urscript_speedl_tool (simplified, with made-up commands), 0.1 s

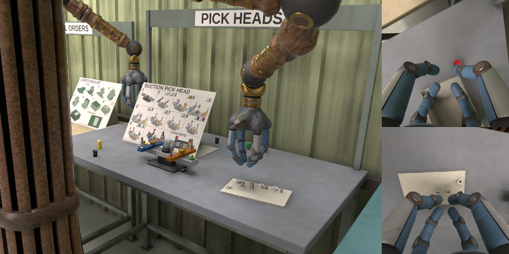R 195 398 1070, -1 100 0, -26 0 97, 23, tips 0 -21 179, 21 0 179, 0 21 179, -21 0 179. L -283 368 1779, 0 100 0, 30 0 95, 42, tips 0 31 179, 31 0 178, 0 -30 179, -30 0 179. Base. Camera 507, 1 26 96, 100 -3 0

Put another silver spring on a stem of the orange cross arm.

right: speedl(in_tool([-0.052, -0.052, 0.138, 0.00, 0.00, 0.00]), a=5)
right: rq_move(225)
right: set_thumb([0.000, 0.000, 0.000])
right: set_index([0.000, 0.000, 0.000])
right: set_middle([0.000, 0.000, 0.000])
right: set_ring([0.000, 0.000, 0.000])
left: speedl(in_tool([0.000, 0.000, 0.000, 0.00, 0.00, 0.00]), a=5)
left: rq_move(200)
left: set_thumb([0.000, 0.000, 0.000])
left: set_index([0.000, 0.000, 0.000])
left: set_middle([0.000, 0.000, 0.000])
left: set_ring([0.000, 0.000, 0.000])
set_base([0.000, 0.000, 0.00])
